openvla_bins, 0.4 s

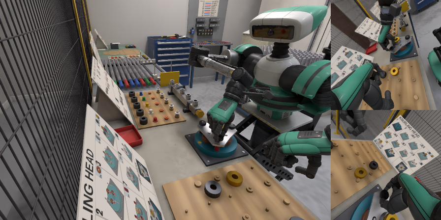R 199 96 638, -1 87 49, -75 31 -59, 11, tips 15 30 123, 15 67 125, 6 45 62, -10 43 56, -22 41 51. L 299 146 441, -1 88 48, 75 33 -57, 23, tips 16 -20 106, 17 -73 107, 6 -44 74, -10 -40 67, -22 -39 60. Base. Camera 480, 1 -88 -48

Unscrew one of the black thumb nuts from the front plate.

128 121 124 128 128 128 0 128 128 128 128 128 128 128 128 128 128 128 128 128 128 128 128 128 128 128 128 128 63 128 128 128 128 128 128 128 128 128 128 128 128 128 128 128 128 128 128
